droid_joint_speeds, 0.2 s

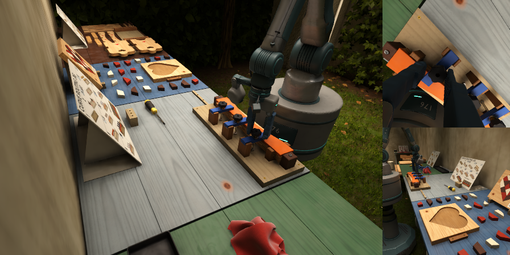R joints 4 17 137 0 26 170, 386 -26 106, 0 0 -100, 10 -99 0, 43. Torso joints 173. Base. Camera 1054 259 597, -62 -53 -58, -66 75 3

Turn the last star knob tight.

[-0.01, 0.05, -0.08, 0.03, 0.02, -1.56, 0.47, 0.000, 0.000, 0.000, 0.00]
